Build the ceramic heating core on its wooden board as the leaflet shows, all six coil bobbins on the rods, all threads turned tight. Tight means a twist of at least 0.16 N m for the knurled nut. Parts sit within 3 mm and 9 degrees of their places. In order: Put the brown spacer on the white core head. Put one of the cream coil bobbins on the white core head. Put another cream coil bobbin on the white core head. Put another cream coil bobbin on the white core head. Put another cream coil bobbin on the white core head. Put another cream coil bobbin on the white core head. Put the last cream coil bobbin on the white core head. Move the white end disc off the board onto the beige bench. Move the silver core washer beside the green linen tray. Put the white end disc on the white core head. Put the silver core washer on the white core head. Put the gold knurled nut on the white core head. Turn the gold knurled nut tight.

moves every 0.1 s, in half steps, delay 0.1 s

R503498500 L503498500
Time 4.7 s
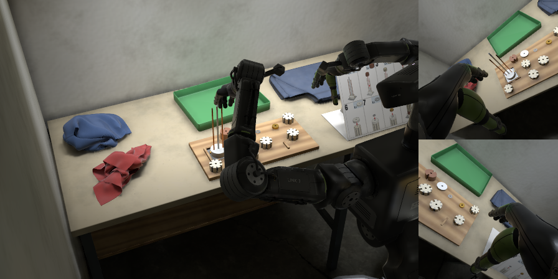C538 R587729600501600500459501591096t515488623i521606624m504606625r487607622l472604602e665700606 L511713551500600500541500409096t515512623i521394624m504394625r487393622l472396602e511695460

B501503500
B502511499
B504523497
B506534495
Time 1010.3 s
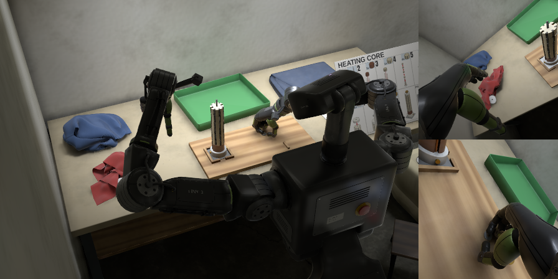C538 R540791626500600500417500555008t517525606i519554608m506543574r490540566l479539559e634730596 L456713544500600500537500407096t515512623i521394624m504394625r487393622l472396602e451694452

Rt500505500i500498500r499500500
hold
Rt500504501
Rt500505500
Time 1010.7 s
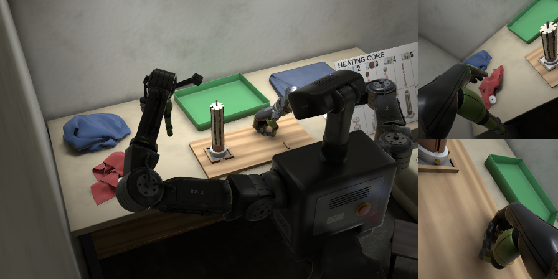C538 R540791625500600500417500555002t517531606i519552608m506543574r490540566l479539559e634730596 L456713544500600500537500407096t515512623i521394624m504394625r487393622l472396602e451694452

Rt500505500
Rt500505500
Rt500505500
Rt500505500
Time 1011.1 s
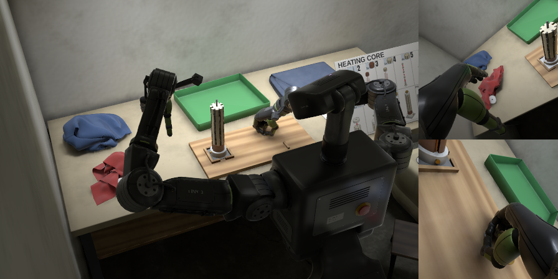C538 R540791625500600500417500555000t517536607i519552608m506543574r490540566l479539559e634730596 L456713544500600500537500407096t515512623i521394624m504394625r487393622l472396602e451694452

Rt500505500
Rt500505499
Rt500501499i500498499
Rt501502498i501496498m500500498r500501498l500500499
R501492498t500500498i500498498r500500498
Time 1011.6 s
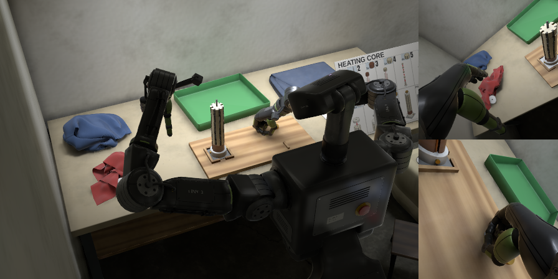C538 R540791625500600500417500555000t517540607i519552608m506543574r490540566l479539559e634730596 L456713544500600500537500407096t515512623i521394624m504394625r487393622l472396602e451694452

R501478498t500494501i499507500m500501500r500500499
R501466498t500488501i498516500m500500502r500500501l500500501
R503462500t500487501i498517500e503476500 Le500500500
R504464498t500490501i499513500m500500501
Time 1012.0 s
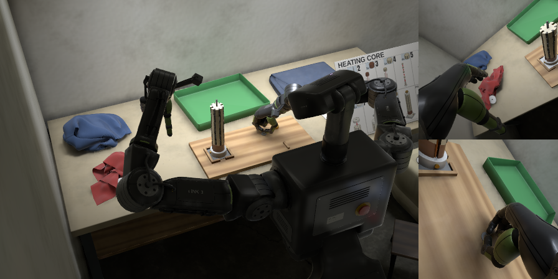C538 R539786625500600500417500555005t517532607i518561608m506543574r490540565l478539559e634727596 L456713544500600500537500407096t515512623i521394624m504394625r487393622l472396602e451694452

R504466498t500494501i499506500
R501474498t500497499
R501486498
hold
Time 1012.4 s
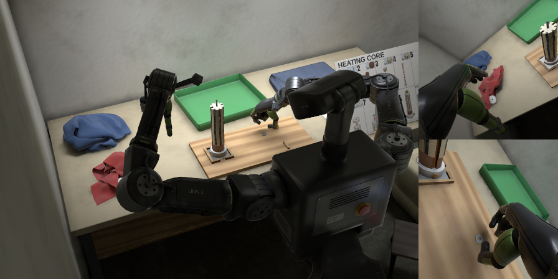C538 R540780625500600500417500555018t517524607i517570608m506544574r490540566l478539560e634725596 L456713543500600500537500407096t515512623i521394624m504394625r487393622l472396602e451694452

R503498500
hold
R503508500
R503524500
R503536500
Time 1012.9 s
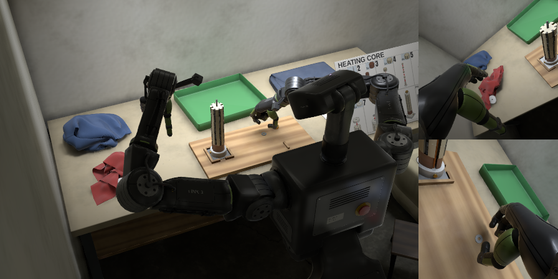C538 R540782625500600500417500555018t517524606i517570608m506544574r490540566l478539560e634725596 L456713543500600500537500407096t515512623i521394624m504394625r487393622l472396602e451694452

R503538500
R504534498
R503524500
R503514500
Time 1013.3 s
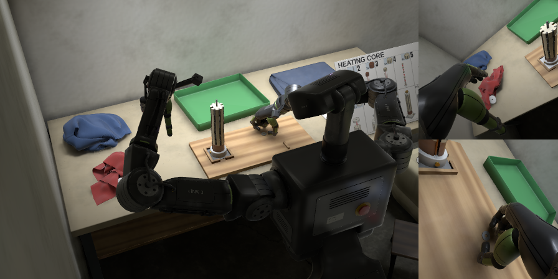C538 R540790626500600500417500555018t517524606i517570608m506544574r490540566l478539560e634730596 L456713544500600500537500407096t515512623i521394624m504394625r487393622l472396602e451694452

hold
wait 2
Rt500505500i501495500
hold
Ri501495500
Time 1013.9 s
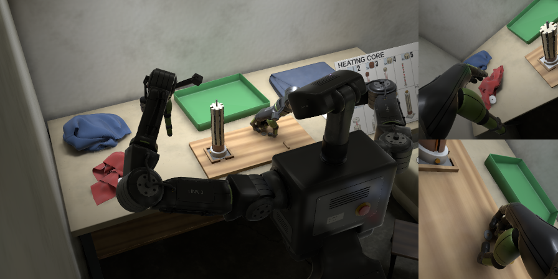C538 R540791626500600500417500555017t517525606i517569608m506544574r490540566l478539560e634730596 L456713544500600500537500407096t515512623i521394624m504394625r487393622l472396602e451694452

Ri500495500
Rt500501500i500495500
Rt500497500i501495500
Rt500496500i501495500
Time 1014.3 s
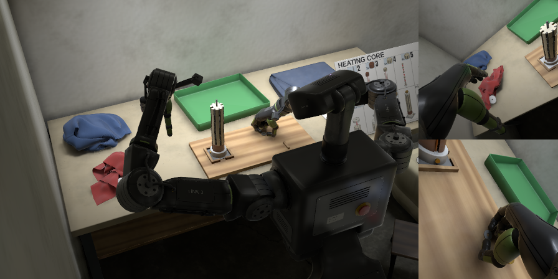C538 R540791626500600500417500555009t517529606i518563608m506544574r490540566l478539560e634730596 L456713544500600500537500407096t515512623i521394624m504394625r487393622l472396602e451694452

Ri501495500
Ri500495500
Ri500495500
Ri501495500
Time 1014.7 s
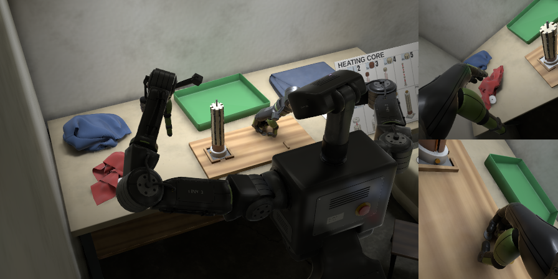C538 R540791626500600500417500555010t517525606i519556608m506544574r490540566l478539560e634730596 L456713544500600500537500407096t515512623i521394624m504394625r487393622l472396602e451694452

Rt500501500i500499499
Rt500504499i500497498m500500498r500500499l501500499
Rt500505499i500497498m500500497r500500497l501500497
Rm500500497
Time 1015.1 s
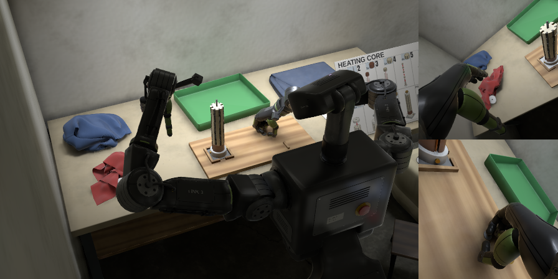C538 R540791626500600500417500555007t517527606i519553607m506544574r490540566l478539559e634730596 L456713544500600500537500407096t515512623i521394624m504394625r487393622l472396602e451694452

Rt500504501i500499501m500500502r500500501l500500501
Rt500504501
Rt500504501
Rt500505500
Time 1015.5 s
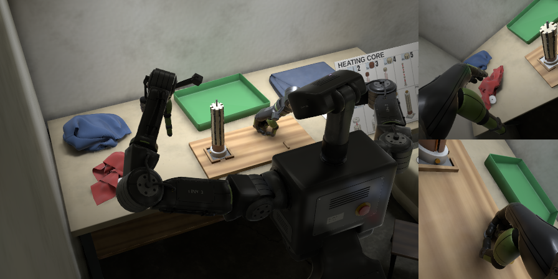C538 R540791626500600500417500555000t517532606i519551607m506543573r490540565l479539559e634730596 L456713544500600500537500407096t515512623i521394624m504394625r487393622l472396602e451694452

Rt500505500
Rt500505500
Rt500505500
Rt500505500
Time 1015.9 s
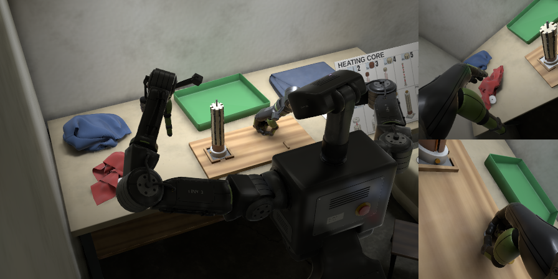C538 R540791626500600500417500555000t517538607i519551608m506543574r490540566l478539559e634730596 L456713544500600500537500407096t515512623i521394624m504394625r487393622l472396602e451694452

Rt500501499i500499499
Rt501502498i501497498m500500498r500500498l500500499
R501492498t500500499i500498499
R501478498t500494500i499507500m500500499r500500499
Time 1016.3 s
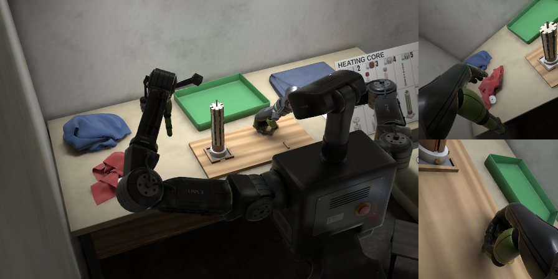C538 R540791626500600500417500555000t518540606i519551607m506544573r490540565l478539559e634730596 L456713544500600500537500407096t515512623i521394624m504394625r487393622l472396602e451694452

R503466500t500488500i498516500m500500501r500500501l501500501
R503462500t499486501i498517500m500500502r500500502e503476500 Le500500500
R504464498t500489501i499513500
R502464497i499506500
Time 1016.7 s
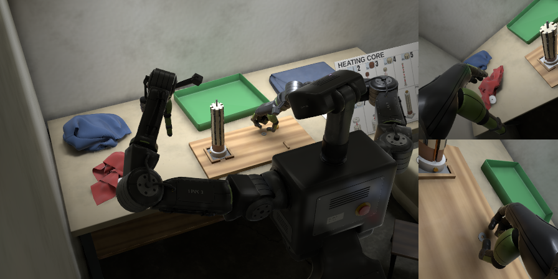C538 R540784626500600500417500555015t517526607i517568608m506543574r490540566l479539560e634726596 L456713544500600500537500407096t515512623i521394624m504394625r487393622l472396602e451694452

R501474498t500498499
Rt500499499
R503496500
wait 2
R501514498
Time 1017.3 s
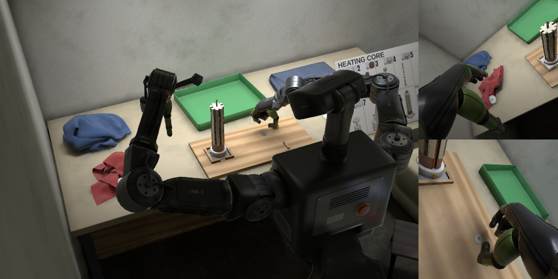C538 R540780626500600500417500555018t517524606i517570608m506543574r490540566l479539560e635725596 L456713544500600500537500407096t515512623i521394624m504394625r487393622l472396602e451694452

R501532498
R501540498
R501538498
R501528498
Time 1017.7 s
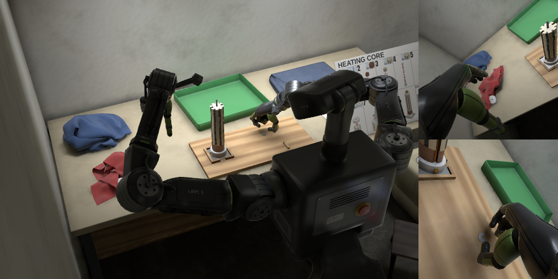C538 R540787625500600500417500555018t517524606i517570608m506543574r490540566l479539560e634729596 L456713544500600500537500407096t515512623i521394624m504394625r487393622l472396602e451694452

R503518500
R503506500
hold
hold
